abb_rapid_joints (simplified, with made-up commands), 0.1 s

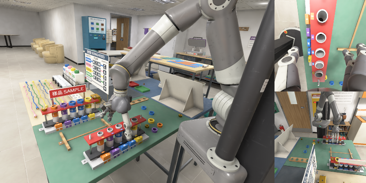R joints -71 20 -14 118 -7 48 21, 302 398 918, 3 1 -100, 94 35 3, 150, tips 0 -85 179, 30 116 164, 0 88 179, -30 116 164. Torso joints 725. Base. Camera -275 549 1347, 86 -35 -37, -35 -94 8
MoveAbsJ [-71.5,20.4,-13.9,118.2,-6.7,47.7,21.2], v10, fine, tool0;
g_MoveTo 149.6;
Set_thumb [0.0,-84.8,179.0];
Set_index [30.3,115.8,163.9];
Set_middle [0.0,88.1,179.1];
Set_ring [-30.3,116.0,163.9];
Set_torso [724.8];
Set_base [0.0,0.0,0.0];

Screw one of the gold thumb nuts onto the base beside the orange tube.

g_MoveTo 152.3;
Set_thumb [0.0,-90.8,176.7];
Set_index [30.3,124.3,157.1];
Set_middle [0.0,90.4,178.2];
Set_ring [-30.3,124.7,157.0];
